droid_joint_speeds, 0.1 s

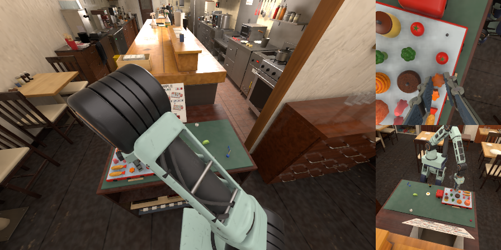R joints -69 40 -14 101 13 41 95, 290 429 77, 0 -1 -100, -72 -69 0, 25. Torso joints 369. Base. Camera 0 142 707, 70 6 -71, 8 -100 0

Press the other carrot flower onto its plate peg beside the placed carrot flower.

[0.00, 0.04, 0.01, 0.02, 0.01, -0.06, 0.00, 1.00, 0.000, 0.000, 0.000, 0.00]
